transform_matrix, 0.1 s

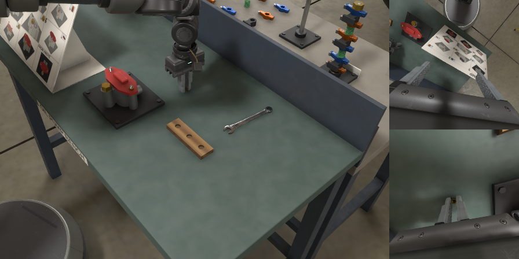R 553 -446 15, 0 0 -100, -92 39 0, 12. L 457 -8 447, 0 0 -100, 0 100 0, 110. Base. Camera -260 -934 803, 61 34 -72, 50 -86 2
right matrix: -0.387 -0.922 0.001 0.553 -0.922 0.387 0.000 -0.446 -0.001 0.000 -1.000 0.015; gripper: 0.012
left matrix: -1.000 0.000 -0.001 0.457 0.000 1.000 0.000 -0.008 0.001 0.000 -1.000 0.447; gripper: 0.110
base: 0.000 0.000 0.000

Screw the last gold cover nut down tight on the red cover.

right matrix: -0.221 -0.975 0.000 0.549 -0.975 0.221 0.001 -0.438 -0.001 0.000 -1.000 0.032; gripper: 0.000
left matrix: -1.000 0.000 0.000 0.457 0.000 1.000 0.000 -0.008 0.000 0.000 -1.000 0.447
